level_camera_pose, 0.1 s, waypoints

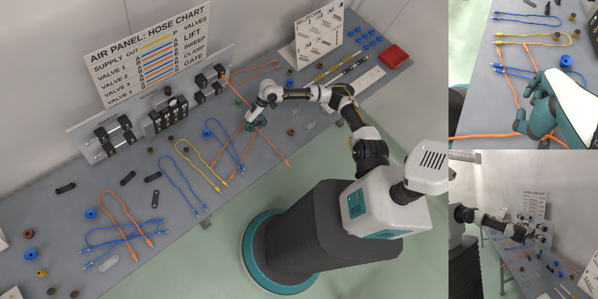R 312 1306 737, 38 86 -33, -90 27 -34, 11, tips 17 29 107, 18 65 108, 7 43 74, -10 40 66, -21 39 60. Base. Camera 2301, 10 90 43, 99 -11 0
R578826434538586467410527466011t500500500i500500500m500500500r500500500l500500500 B500500500

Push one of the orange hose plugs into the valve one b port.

R582830432537589473415521452011t500499500r500500499l501500499 B499500501
